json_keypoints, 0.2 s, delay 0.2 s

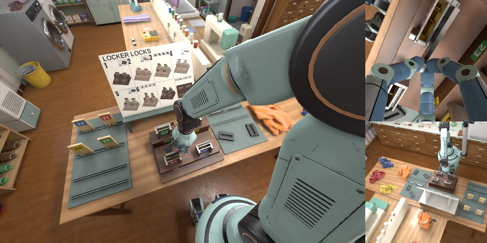R 283 170 147, -6 9 -99, 97 22 -3, 3, tips 0 -12 147, 7 5 146, -6 5 146. Base. Camera 43 200 715, 55 -8 -83, -14 -99 0
{"arm": {"points": [289.5, 158.7, 265.8, 271.7, 167.4, 146.9, 294.0, 172.5, 146.2], "thumb": [0.0, -11.5, 147.3], "index": [6.7, 5.4, 146.1], "middle": [-6.1, 5.5, 145.7]}, "base": [0.0, 0.0, 0.000]}

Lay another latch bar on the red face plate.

{"arm": {"points": [286.3, 157.1, 252.7, 272.7, 169.4, 133.7, 292.3, 173.4, 133.5], "thumb": [0.0, 1.9, 140.1], "index": [2.4, -1.7, 142.8], "middle": [-1.8, -2.4, 141.7]}}
